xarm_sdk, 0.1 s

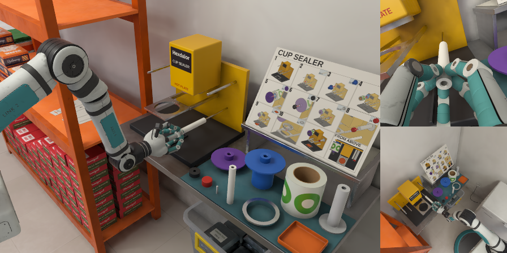R 759 128 915, 99 14 -5, 0 -28 -96, 15, tips 0 -15 145, 16 -5 146, 10 13 145, -9 13 145, -15 -5 145. Base. Camera 176 -769 1619, 49 69 -53, 81 -58 0
arm.set_servo_cartesian([758.8, 127.8, 914.8, -92.7, -16.3, -81.1])
arm.set_gripper_position(82)
arm.move_thumb(0.0, -15.3, 145.3)
arm.move_index(15.7, -5.5, 145.6)
arm.move_middle(9.6, 12.9, 145.5)
arm.move_ring(-9.3, 12.6, 145.4)
arm.move_little(-14.8, -5.0, 145.4)
base.move(0.0, 0.0, 0.0)

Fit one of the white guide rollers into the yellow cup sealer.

arm.set_servo_cartesian([803.8, 133.7, 914.7, -92.6, -16.3, -81.1])
arm.set_gripper_position(5)
arm.move_thumb(0.0, -4.3, 138.4)
arm.move_index(-0.2, -0.4, 135.8)
arm.move_middle(0.0, -0.2, 136.3)
arm.move_ring(1.9, 1.0, 136.5)
arm.move_little(-0.1, -1.6, 137.1)
base.move(0.1, -0.1, 0.0)
